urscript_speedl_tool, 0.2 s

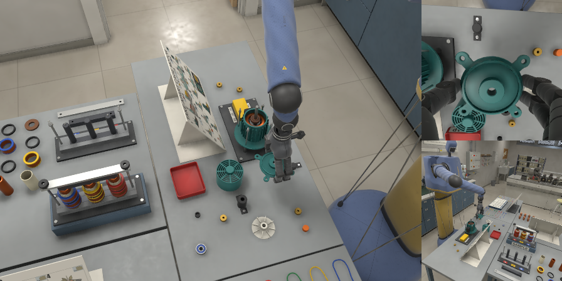R 223 1201 707, 1 100 -1, 26 -1 -97, 96, tips 0 -61 177, 15 57 178, -15 57 178. Base. Camera 1357, 0 83 56, 100 0 0

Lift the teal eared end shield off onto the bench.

speedl(in_tool([0.000, 0.061, 0.227, 0.00, 0.00, 0.00]), a=5)
rq_move(120)
set_thumb([0.000, 0.000, 0.000])
set_index([0.000, 0.000, 0.000])
set_middle([0.000, 0.000, 0.000])
set_base([0.000, 0.000, 0.00])
